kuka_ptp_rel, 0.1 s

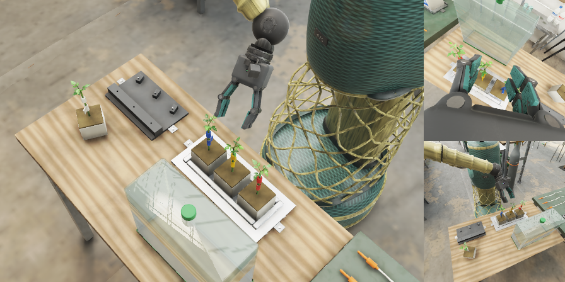R joints 126 21 70 132 60 57 96, 583 153 269, 62 38 -68, 52 -85 0, 62. Torso joints 588. Camera 973 753 1248, -26 -48 -84, -87 48 -1

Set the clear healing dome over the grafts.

PTP_REL {A1 -0.16, A2 -1.04, A3 0.23, A4 -2.87, A5 0.77, A6 -1.53, A7 -2.12}
